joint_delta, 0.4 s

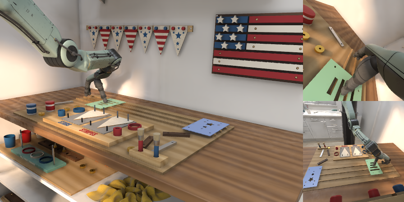R joints -39 43 46 42 -71 -88, 543 552 47, 13 19 -97, -43 89 12, 115, tips 21 -12 148, 31 125 149, 9 125 150, -13 48 79. Torso joints 656. Base. Camera 159 -825 380, 45 86 -24, 89 -45 2

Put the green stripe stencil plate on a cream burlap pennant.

R520530477436439544500t499500500i500500500m500500500r500500500 B500500500
